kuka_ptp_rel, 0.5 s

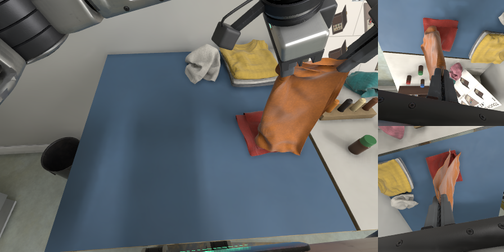R joints 78 80 -54 124 99 -97 -45, 365 -306 342, 22 14 -97, -98 1 -22, 3. L joints 92 -7 -75 89 78 -81 3, 367 -200 338, 18 -41 -89, 98 -2 21, 3. Torso joints 443. Base. Head -5 55. Camera 112 -6 545, 57 -5 -82, -9 -100 0

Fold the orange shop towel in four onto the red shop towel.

R: PTP_REL {A1 3.82, A2 2.09, A3 4.07, A4 3.42, A5 7.89, A6 -5.82, A7 4.02}
R: GRIP(1.8)
L: PTP_REL {A1 3.64, A2 -2.16, A3 3.59, A4 2.52, A5 4.14, A6 -5.37, A7 5.39}
L: GRIP(3.4)
